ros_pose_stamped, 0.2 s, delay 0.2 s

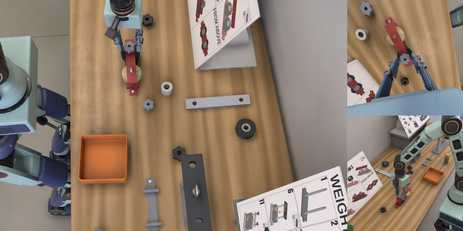R 375 141 75, 0 0 -100, -98 18 0, 43. Base. Camera 426 -569 1183, 5 39 -92, 100 -10 1
pose: {position: {x: 0.3746, y: 0.1411, z: 0.0747}, orientation: {x: -0.641, y: 0.767, z: -0.003, w: 0.000}}
gripper: {position: 0.0429}
base: {forward: 0.0000, left: 0.0000, turn_left: 0.000}

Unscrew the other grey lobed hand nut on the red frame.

pose: {position: {x: 0.3746, y: 0.1410, z: 0.0751}, orientation: {x: -0.642, y: 0.767, z: -0.003, w: 0.000}}
gripper: {position: 0.0220}
base: {forward: 0.0000, left: 0.0001, turn_left: 0.000}
